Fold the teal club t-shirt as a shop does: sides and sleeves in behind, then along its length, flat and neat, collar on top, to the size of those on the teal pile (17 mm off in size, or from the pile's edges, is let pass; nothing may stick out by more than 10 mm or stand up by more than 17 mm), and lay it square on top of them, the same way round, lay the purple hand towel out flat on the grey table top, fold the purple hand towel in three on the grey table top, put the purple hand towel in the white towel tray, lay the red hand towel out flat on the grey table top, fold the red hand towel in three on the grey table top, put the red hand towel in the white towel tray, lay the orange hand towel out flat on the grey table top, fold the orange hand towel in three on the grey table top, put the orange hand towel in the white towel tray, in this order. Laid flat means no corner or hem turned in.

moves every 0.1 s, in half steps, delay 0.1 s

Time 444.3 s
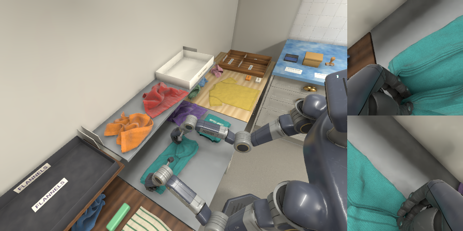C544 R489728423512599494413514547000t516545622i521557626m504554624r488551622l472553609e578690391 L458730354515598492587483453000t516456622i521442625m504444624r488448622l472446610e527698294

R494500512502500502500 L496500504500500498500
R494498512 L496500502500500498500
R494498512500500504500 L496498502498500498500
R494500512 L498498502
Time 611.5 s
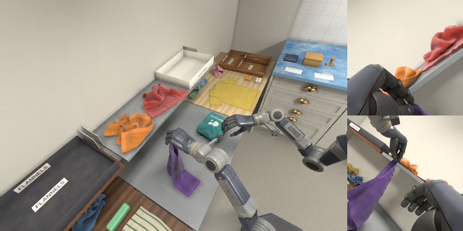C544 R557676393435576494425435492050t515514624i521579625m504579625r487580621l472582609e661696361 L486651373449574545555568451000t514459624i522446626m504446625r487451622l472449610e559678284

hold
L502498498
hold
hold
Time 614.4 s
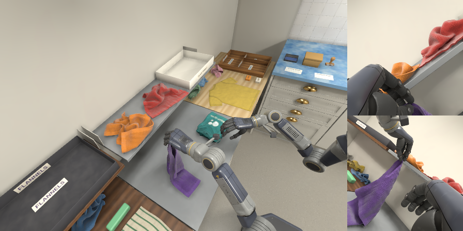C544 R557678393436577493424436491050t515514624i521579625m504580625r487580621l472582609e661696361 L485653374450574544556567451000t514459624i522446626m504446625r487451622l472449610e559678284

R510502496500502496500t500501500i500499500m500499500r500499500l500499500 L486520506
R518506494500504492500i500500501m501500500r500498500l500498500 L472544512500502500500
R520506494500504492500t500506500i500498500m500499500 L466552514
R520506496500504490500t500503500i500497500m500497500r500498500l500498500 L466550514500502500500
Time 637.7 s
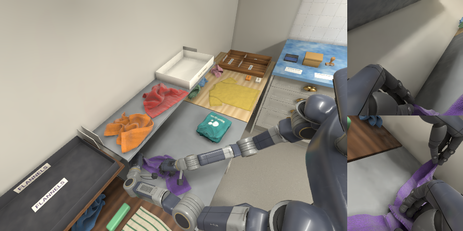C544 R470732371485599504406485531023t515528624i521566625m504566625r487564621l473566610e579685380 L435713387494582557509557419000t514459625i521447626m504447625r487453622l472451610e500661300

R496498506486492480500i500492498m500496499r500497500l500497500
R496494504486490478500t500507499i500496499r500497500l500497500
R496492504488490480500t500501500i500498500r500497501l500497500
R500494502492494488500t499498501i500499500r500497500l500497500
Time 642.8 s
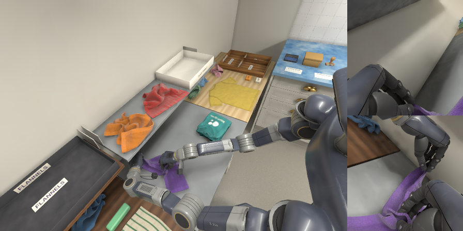C544 R470724375484599501405485527003t515540623i521559625m504558625r488553622l472555610e580685383 L435713388494582557509557419000t514459625i521447626m504447625r487453622l472451610e500661300

R498532494502502506500
R500526496502502504500
R502518498502502504500
R502512498500502506500t502512496
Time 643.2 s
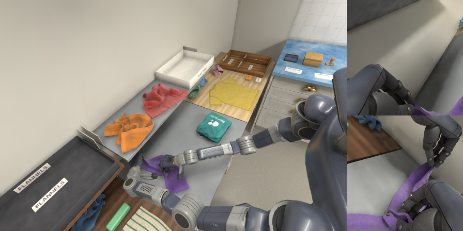C544 R469731374481598503406481529003t515540623i521559625m504558625r488553622l472555610e581686381 L435713388494582557509557419000t514459625i521447626m504447625r487453622l472451610e500661300

R502506498500502504500t501511496i499491497
hold
Rt501507498i500494498m500498499r500502500l500502500
Rt501498501i500499499m500502500r500507500l500506500
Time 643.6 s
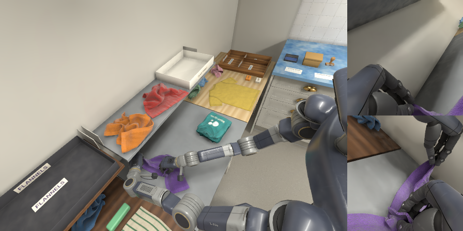C544 R469732374479598503407479530003t515540623i521559626m504558625r488553621l472555610e582687381 L435713388494582557509557419000t514459625i521447626m504447625r487453622l472451610e500661300

Rt500492502i500503500m500504500r500509500l499509500
Rt500491502i500503500r500509500l500506500
Rt500491501i500503500r500506500l501504500
Ri500501500
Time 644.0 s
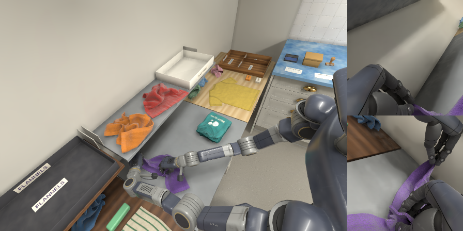C544 R469732374479598503407479530013t515534624i521562626m504562625r488562621l472563610e582687381 L435713388494582557509557419000t514459625i521447626m504447625r487453622l472451610e500661300

Rt500495500r500500501
Rt500494500i500502500m500502500r500501500l500503500
R504500500500500498500t500494500
Rt500493501i500503500m500504500r500503500l500504500
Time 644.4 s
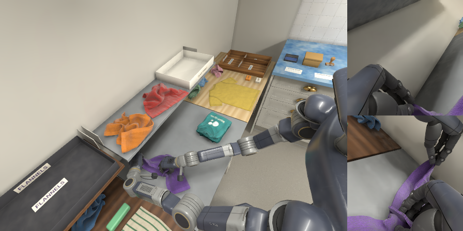C544 R469732374479598503407479530019t515529624i521563625m504563625r488564621l473566610e582687381 L435713388494582557509557419000t514459625i521447626m504447625r487453622l472451610e500661300

R504500498498500498500t500494501
R506500498498500498500t500493501i500503500m500504500r500503500l500503500
R508500498500500498500t500493500
R510500498500500496500t500492500i500504500m500503500r500504500l500503500
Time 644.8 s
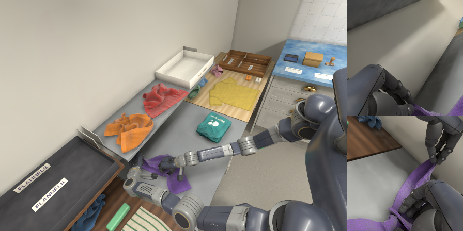C544 R470732373481598502406481530028t515524624i521567625m504567625r488567621l473570610e582687381 L435713388494582557509557419000t514459625i521447626m504447625r487453622l472451610e500661300

R510500498
R508500498498500498500t500493500i500504500m500504500r500504500l500504500
R508502498
R510500498500500498500t501493501i500503500m500504501r500503500l500504500
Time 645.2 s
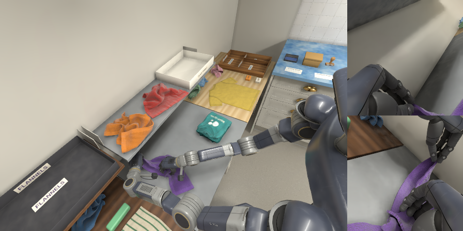C544 R471732373483599501406484530035t515520624i521571625m504570625r488571621l473573610e582687381 L435713388494582557509557419000t514459625i521447626m504447625r487453622l472451610e500661300

R510500498500500496500
R508500498t501493501i500503500m500504500r500504500l500503500
R506500498498500498500
R508500498t500494500i500504500m500504500r500504500l500504500
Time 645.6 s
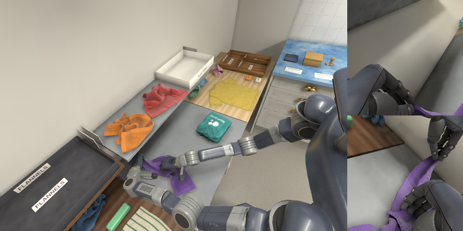C544 R473733372486599501406486530044t515516625i521574626m504575625r488576621l473577610e583687381 L435713388494582557509557419000t514459625i521447626m504447625r487453622l472451610e500661300

R506500498500500498500
R504500500500500496500
R502498500496500490500
R500496502494500484500t500498500
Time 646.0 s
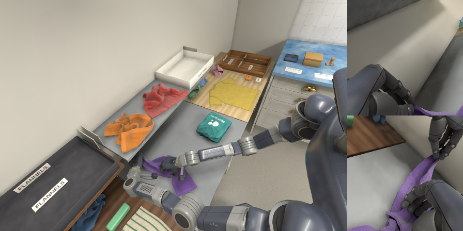C544 R473733372489599500405489530048t515513624i521577626m504577625r488578621l472580610e581686381 L435713388494582557509557419000t514459625i521447626m504447625r487453622l472451610e500661300

R498494502494500482500m500501500
R498492500494500482500t500501500i500499500r500497500l500499500
Rt500507500i500497500m500498500r500494500l500493500
Rt500512499i500495499m500497499
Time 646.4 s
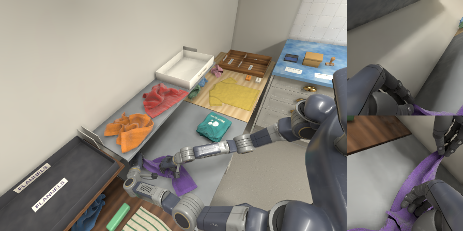C544 R473732372502600496405503530049t515513624i521577626m504577625r488576621l472579610e575682382 L435713388494582557509557419000t514459625i521447626m504447625r487453622l472451610e500661300

R502498500500500500500t500502500i500501500m500501500r500503500l500502500
R502498500
hold
hold
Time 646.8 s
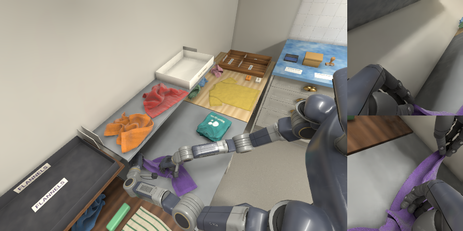C544 R473732372502600496405503530045t515517624i521577625m504577625r488577621l472579610e575682382 L435713388494582557509557419000t514459625i521447626m504447625r487453622l472451610e500661300

hold
R504494496504500510500t500501500i500499500m500499500r500499500l500499499
R504488490508500522500m501500500r500497500l500498499
R504486488508500526500t500506500i500497500m500499500r500494500l500494500
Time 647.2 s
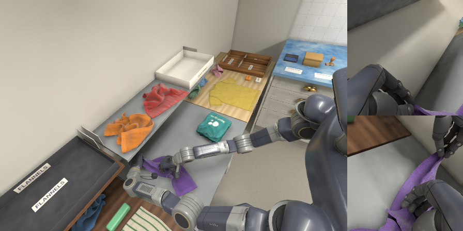C544 R473730371492600499405492530044t515517625i521576625m504577625r488576621l472578609e579685381 L435713388494582557509557419000t514459625i521447626m504447625r487453622l472451610e500661300

R504486488508500526500t500502500i500499500m500498500r500499500l500499500
R502488488508500526500t500504500i500497500r500496500l500495500
R502488488508500526500t499500500i500499500m500501500r500501500l500501500
R504488488508500526500t500499500m500499500e530516492
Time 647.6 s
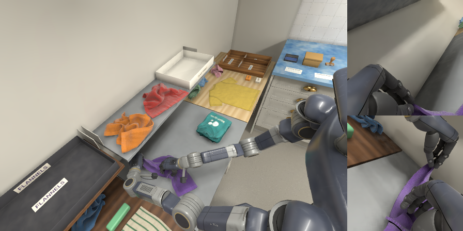C544 R472728369475597504408475529039t515520625i521574625m504575625r488573621l472574609e586690379 L435713388494582557509557419000t514459625i521447626m504447625r487453622l472451610e500661300

R504488488508500526500t500499500e528514492
R502492492506500516500l500501500
hold
R502500500
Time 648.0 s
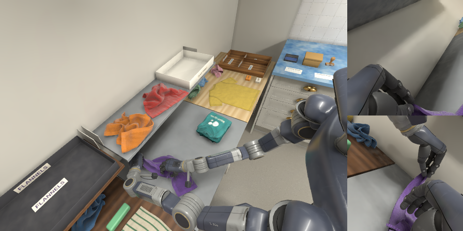C544 R472726367463593508412462528040t515519625i521574625m504574625r488575621l472576609e590692378 L435713388494582557509557419000t514459625i521447626m504447625r487453622l472451610e500661300

hold
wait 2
R506492508500490496500t500499500i500501500m500501500r500501500l500501500
R510484514500482490500t500498500i500502500m500502500r500502500l500502500
R512480516500478490500
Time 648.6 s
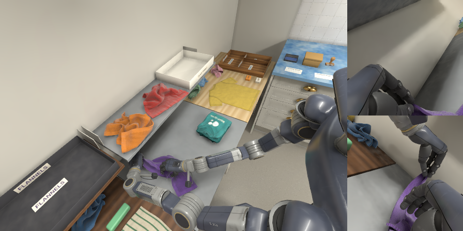C544 R473725369466594506409466522041t515519625i521575626m504575625r488576621l472577609e591691380 L435713387494582557509557419000t514459625i521447626m504447625r487453622l472451610e500661300

R512482516500478490500t500498500i500502500m500502500r500502500l500502500
R512482516500478490500
R512482514502478490500t500498500i500502500m500501500r500502500l500502500
R512482514502478490500r500501500
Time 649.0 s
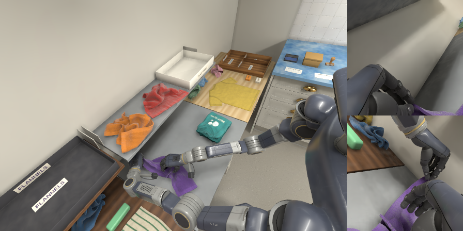C544 R475722372472596502404472508045t515517625i521577626m504577625r488577621l472579609e591689387 L435713388494582557509557419000t514459625i521447626m504447625r487453622l472451610e500661300

R512482516500478488500t500498500i500502500m500501500r500502500l500502500
R512482516500478488500i500501500r500501500
R510482516500478490500t500498500i500501500m500502500r500502500
R510482516500480490500i500501500r500501500
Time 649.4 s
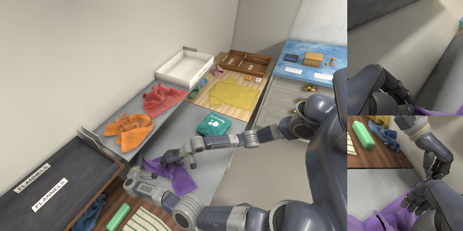C544 R478718376481598498402481489048t515515625i521578625m504578625r488579621l472581609e589685394 L435713388494582557509557419000t514459625i521447626m504447625r487453622l472451610e500661300

R512484514502480490500
R508490506500488494500
R504494502500496498500
hold
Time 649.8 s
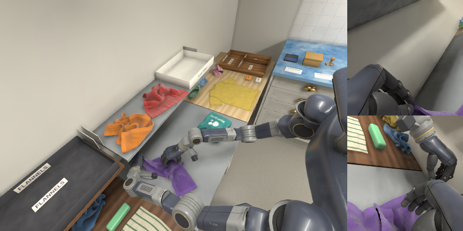C544 R479716378486599497403486480050t515514625i521579625m504579625r488580621l472581609e587682397 L435713388494582557509557419000t514459625i521447626m504447625r487453622l472451610e500661300

hold
R510504502500514504500t500501500i500499500r500499500
R518506506500528508500r500498500l500499500
R520506506502532512500t501506500i500497500m500499500
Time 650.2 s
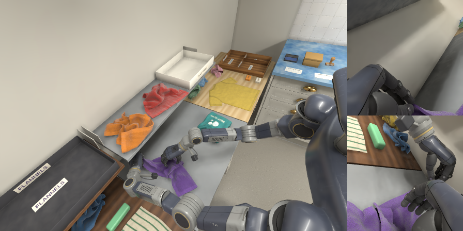C544 R480716378484599498402484487049t515514625i521579625m504579625r488579621l472581609e591685394 L435713388494582557509557419000t514459625i521447626m504447625r487453622l472451610e500661300

R520506506502532512500t500503500m500497500r500498500l500498500
R520506504502532510500t500505500i500497500m500498500
R520506504502532510500t500501500m500497500r500498500l500498500
R518506506502532512500t500504500i500498500m500499500
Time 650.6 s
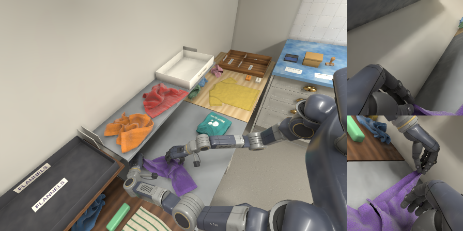C544 R484718380475597505404475514042t515519625i521575626m504577625r488577621l472579609e598692386 L435713388494582557509557419000t514459625i521447626m504447625r487453622l472451610e500661300

R520508506502532512500t500500499m500498500r500498500l500498500
R520508506502532510500t500499500
R518506506502528510500
R512502504502518506500t500499500m500499500
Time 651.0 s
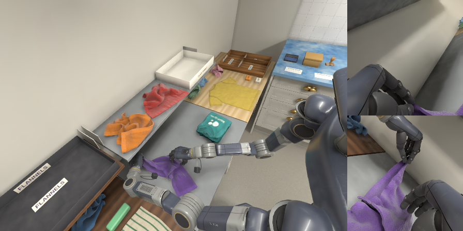C544 R488719382470595512411468533040t515519624i521574625m504575625r488575621l472577609e604695378 L435713388494582557509557419000t514459625i521447626m504447625r487453622l472451610e500661300

R506500500500506502500
hold
hold
R500500478496500492500t500504500i500496500m500496500r500496500l500496500
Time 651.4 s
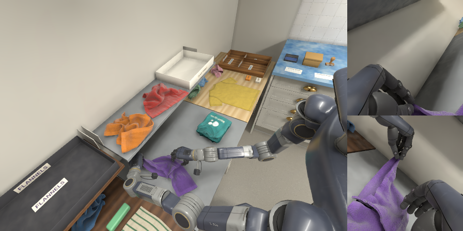C544 R488719382469594513414466538040t515519624i521574625m504574625r488575621l472577609e604696377 L435713388494582557509557419000t514459625i521447626m504447625r487453622l472451610e500661300

R498502456492500486500t500503500i500498500m500499500r500494500l500494500e464488520
R498502450490500484500t501509499i500495499m500498500r500494500l501494500
R498506454488498482500t500505500i500493500m500494500r500495500l501494500
R498508460488498482500t500505500i500494500l500497500
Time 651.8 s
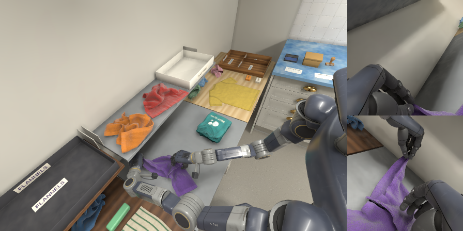C544 R488721372480598506410479539028t516526624i521568625m504571625r488568621l473570609e597693380 L435713388494582557509557419000t514459625i521447626m504447625r487453622l472451610e500661300

R498510470488500482500i500498500m500499500r500496500l500497500
R498512478488500482500t500501500i500497500m500498500l500497500
R500514488490498484500t500503500i500495500m500495500r500495500l500495500
R500520496494498490500m500495500r500495500l500495500
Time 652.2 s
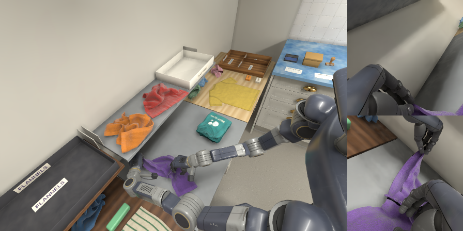C544 R488723367492600499409493540023t515528624i521565625m504567625r488565621l473567609e589690381 L435713388494582557509557419000t514459625i521447626m504447625r487453622l472451610e500661300

R500526500t500503500i500495500m500495500r500495500l500495500
R500532500t499503500i500495500m500495500r500495500l500495500
R500536500t499503500m500495500
R500530502t500503500m500495500
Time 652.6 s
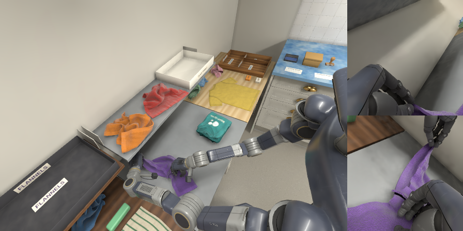C544 R487730367495600497408497540012t515532624i521558625m504560625r488558622l472560609e590690381 L435713388494582557509557419000t514459625i521447626m504447625r487453622l472451610e500661300

R502522502t500504500
R504512500t500504500
R508506498t500502500i500499500r500497500l500497500
R514506494t500509497i500495498m500497499r500494500l500493500
